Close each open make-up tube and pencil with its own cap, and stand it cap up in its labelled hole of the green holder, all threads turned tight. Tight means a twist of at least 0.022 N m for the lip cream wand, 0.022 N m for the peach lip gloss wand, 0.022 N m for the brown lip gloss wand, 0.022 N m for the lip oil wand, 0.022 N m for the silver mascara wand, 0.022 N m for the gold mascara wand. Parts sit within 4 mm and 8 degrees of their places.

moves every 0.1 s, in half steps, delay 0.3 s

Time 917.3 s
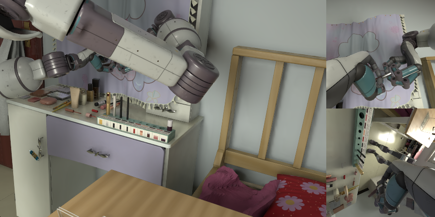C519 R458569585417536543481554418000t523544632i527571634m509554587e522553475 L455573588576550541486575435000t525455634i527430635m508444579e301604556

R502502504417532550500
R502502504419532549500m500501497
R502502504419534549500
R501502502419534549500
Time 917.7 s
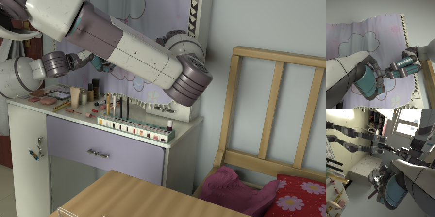C519 R458568585415533542454492412000t523544632i527572635m509554583e518557478 L455573588576550541486575435000t526454633i529430636m508444579e301604556

R501502502417532550500m500501498
R501504502417532550500
R501504502417534550500
R501504502419536549500e510504404
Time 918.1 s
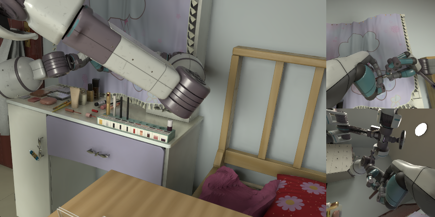C519 R459568586415529544449434445000t523544632i527572635m509555580e517564470 L455573588576550541486575435000t526454633i529430636m508444579e301604556

R500504500419536549500
R502504499419534549500
R499506498419534549500
R499504498418534547500
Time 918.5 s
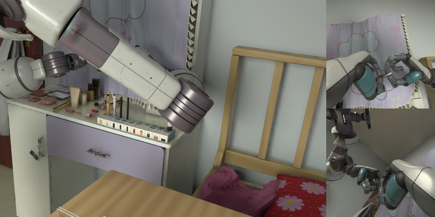C519 R459569586416527546471404504000t523544632i527571634m509556578e518567454 L455573589576550541486575435000t526454633i529430636m508444579e301604556

R499504498418534547500
R499502498417534545500
R499504498417534545500
R498500501419534545500
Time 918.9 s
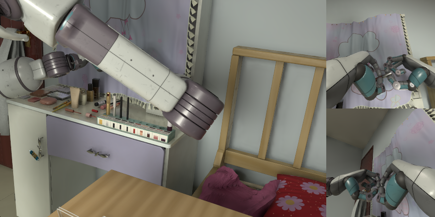C519 R459570586417527550504415553000t523544633i527571634m509556578e521563436 L455573588576550541486575435000t526454633i529430636m508444579e301604556

R498502501417534545500
R498500501417534544500t504509496i501494498
R497500499417532544500
R497500499417532544500
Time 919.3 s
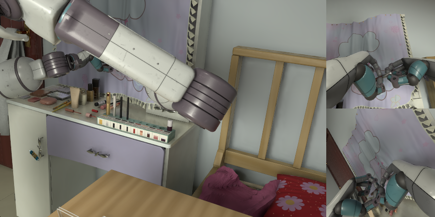C519 R459570585420530552545472585000t523543633i527571634m509556578e525553427 L455573588576550541486575435000t526454633i529430636m508444579e301604556

R498498501417530545500e520462561
R499496503415530546500
R497494503415530544500
R498492505417528544500e507478591
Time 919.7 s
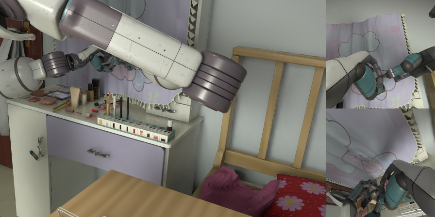C519 R459571585422533552561528574000t523543633i527570634m509556578e530543431 L455573588576550541486575435000t526454633i529430636m508444579e301604556

R499494507422528541500e503480591
R499494507431524537500
R501496506441520530500 Lt499491496
R501494508454514525500
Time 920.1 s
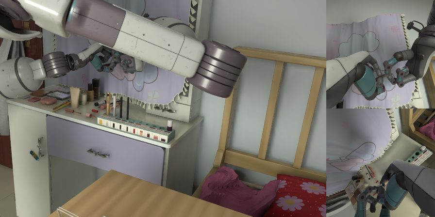C519 R458571583421537550555579528000t523543633i527570634m509556578e532539445 L455573588576550541486575435000t526454633i530430636m508444579e301604556

R502496510463512521500
R502498510469510518500
R502498510471510517500
R502498510472510517500
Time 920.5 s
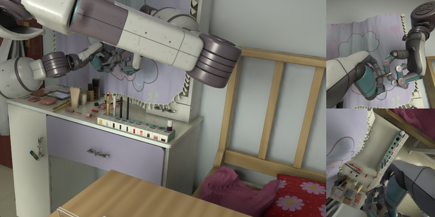C519 R458570583420539546532592477000t523543632i527570635m509556578e532537458 L455573588576550541486575435000t526454633i530430636m508444579e301604556

R502498510472510517500
R502498510472512517500
R502498510472512515500e496496530
R502500510473510514500
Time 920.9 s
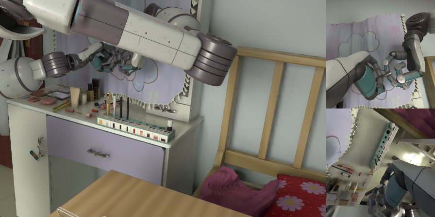C519 R458570583419539544520589458000t523544632i527571635m509556578e531537464 L455573588576550541486575435000t526454633i530430636m508444579e301604556

R501500508478508514500
R503500507486506508500
R503500507
R501500508500500500500
